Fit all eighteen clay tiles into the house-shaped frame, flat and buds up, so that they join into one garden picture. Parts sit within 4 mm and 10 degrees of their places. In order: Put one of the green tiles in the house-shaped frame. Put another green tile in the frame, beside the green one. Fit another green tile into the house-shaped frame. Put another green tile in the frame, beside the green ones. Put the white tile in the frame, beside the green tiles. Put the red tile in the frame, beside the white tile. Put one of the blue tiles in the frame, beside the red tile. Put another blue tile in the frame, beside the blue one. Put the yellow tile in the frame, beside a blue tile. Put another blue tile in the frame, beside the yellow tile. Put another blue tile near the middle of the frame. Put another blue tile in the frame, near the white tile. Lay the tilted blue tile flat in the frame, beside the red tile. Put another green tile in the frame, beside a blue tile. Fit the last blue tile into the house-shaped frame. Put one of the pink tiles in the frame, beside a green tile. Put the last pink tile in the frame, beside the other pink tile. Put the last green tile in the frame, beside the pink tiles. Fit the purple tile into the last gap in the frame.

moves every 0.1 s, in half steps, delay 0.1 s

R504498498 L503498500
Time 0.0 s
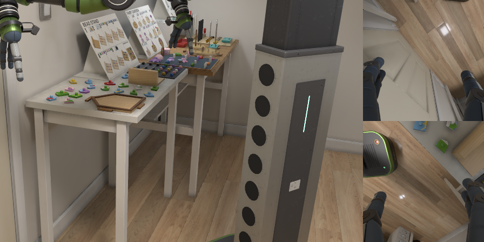C520 R505596733500600500445500583126t500425646i512574647m488574647e554511691 L380587565500600500556500417126t500575645i512426647m488426647e457527578

B501499502
B502497507
B505493515
B508490524
B510486531
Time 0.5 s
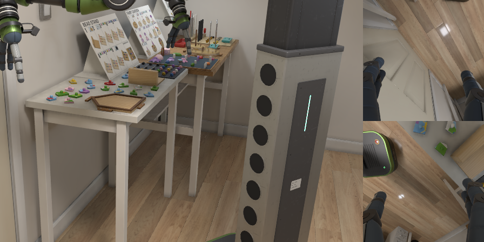C520 R501596732500600500442500582126t500425646i512574647m488574647e553511692 L381587561500600500558500419126t500575645i512426647m488426647e457527578

B513483538
B515480545
B518478552
B520476558
B522473564
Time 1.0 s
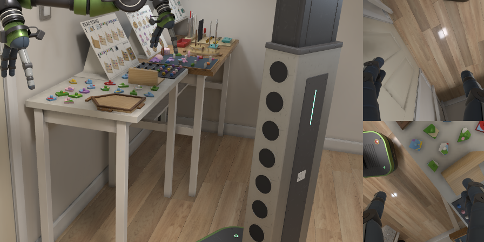C520 R483596731500600500430500571126t500425646i512574647m488574647e541510699 L392587543500600500570500429126t500575645i512426647m488426647e464527572

B523471570
B525469574
B527468577
B528466580
R504498501 B529465584
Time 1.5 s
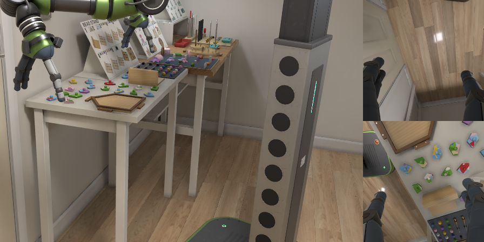C520 R455596723500600500414500550126t500425646i512574647m488574647e519510707 L416587517500600500587500450126t500575645i512426647m488426647e477527564

B530464586
B530464586
B530464586
B530465586
B530465585
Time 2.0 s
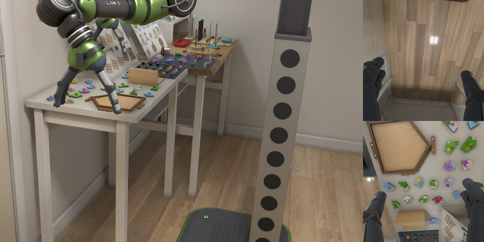C520 R425596703500600500402500521126t500425646i512574647m488574647e492511708 L452587496500600500598500480126t500575645i512426647m488426647e496527559

B529465583
B528466580
B527468577
B526470573
B524471569
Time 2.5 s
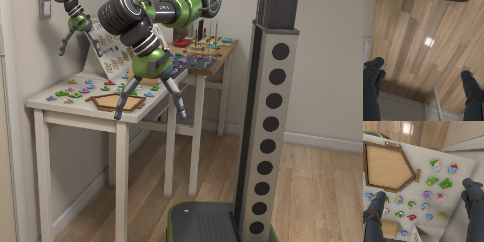C520 R403596678500600500400500491126t500425646i512574647m488574647e466511702 L490587488500600500600500509126t500575645i512426647m488426647e514527561

B521473564
B519475558
B517478551
B515481544
B513484538
